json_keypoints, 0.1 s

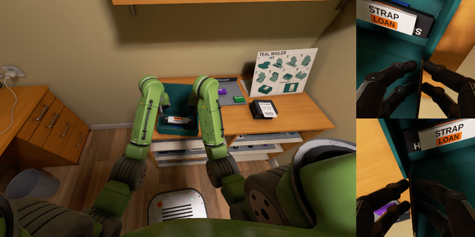R 547 -175 929, 44 -7 -90, 40 91 13, 5, tips 18 -16 146, 18 5 147, -18 5 147, -18 -16 147. L 586 3 918, 43 -12 -89, -1 99 -13, 7, tips 18 17 146, 18 -6 147, -18 -4 146, -18 16 147. Base. Camera 104 -11 1476, 56 -8 -83, -15 -99 0
{"right": {"points": [494.5, -166.6, 1036.1, 541.9, -186.1, 926.9, 552.0, -163.1, 930.1], "thumb": [18.4, -16.0, 146.4], "index": [18.4, 5.3, 146.6], "middle": [-18.4, 4.7, 146.7], "ring": [-18.4, -15.9, 146.9]}, "left": {"points": [534.5, 17.6, 1025.0, 586.2, 17.0, 915.9, 586.3, -10.2, 919.5], "thumb": [18.4, 17.3, 146.5], "index": [18.4, -6.2, 146.5], "middle": [-18.4, -4.4, 146.5], "ring": [-18.4, 16.1, 146.6]}, "base": [0.0, 0.0, 0.000]}

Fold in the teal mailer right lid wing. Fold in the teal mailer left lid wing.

{"right": {"points": [479.7, -162.9, 1025.2, 534.0, -181.8, 919.4, 541.9, -163.6, 922.0], "thumb": [18.4, -0.3, 139.9], "index": [18.4, -12.9, 134.8], "middle": [-18.4, -14.6, 134.5], "ring": [-18.4, 8.1, 136.3]}, "left": {"points": [514.2, 21.5, 1008.1, 578.8, 14.9, 906.7, 578.6, -4.8, 909.8], "thumb": [18.4, 7.8, 143.0], "index": [18.4, 4.7, 140.0], "middle": [-18.4, 7.4, 140.0], "ring": [-18.4, 2.0, 141.1]}, "base": [0.0, -0.2, 0.000]}
